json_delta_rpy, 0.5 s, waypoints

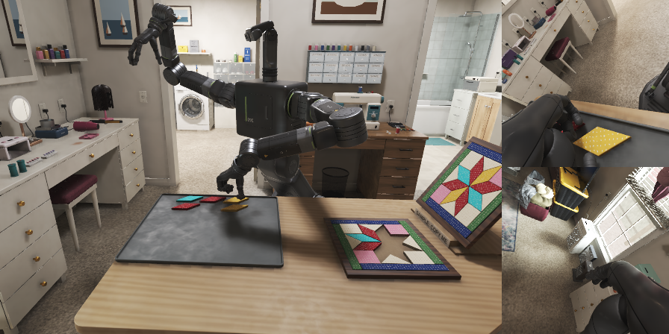R 343 -394 474, 0 0 -100, 100 0 0, 96, tips 15 -12 123, 21 106 124, 4 106 125, -13 107 122, -28 104 102. L 360 131 25, 0 1 -100, 8 100 1, 27, tips 16 -18 107, 16 -76 108, 6 -44 74, -9 -40 66, -21 -39 60. Base. Camera 1059 851 514, -69 -63 -35, -67 74 1

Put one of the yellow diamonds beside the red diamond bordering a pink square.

{"right": {"position": {"x": 0.1, "y": 0.1, "z": 0.0}, "rotation": {"roll": -0.1, "pitch": -0.1, "yaw": 0.0}}, "left": {"position": {"x": -10.1, "y": 4.7, "z": -12.3}, "rotation": {"roll": -0.4, "pitch": 0.3, "yaw": -0.5}, "thumb": {"thumb_x": -0.1, "thumb_y": 0.0, "thumb_z": 0.0}, "index": {"index_x": -0.1, "index_y": 0.2, "index_z": -0.1}, "middle": {"middle_x": 0.0, "middle_y": 0.0, "middle_z": 0.1}, "ring": {"ring_x": 0.0, "ring_y": -0.1, "ring_z": 0.1}, "little": {"little_x": 0.2, "little_y": 0.0, "little_z": 0.1}}, "base": {"forward": -0.1, "left": 0.1, "turn_left": 0.0}}
